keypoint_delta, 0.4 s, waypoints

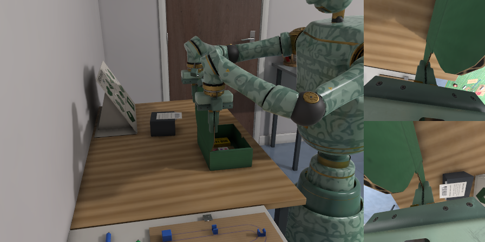R 47 412 1242, 0 100 0, -99 0 -13, 2. L 91 413 938, 0 100 0, 99 0 15, 2. Base. Camera 595, -1 38 93, 100 3 0

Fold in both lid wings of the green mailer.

R514500499496499495505499506 L513500505495499504506499496 B500500500
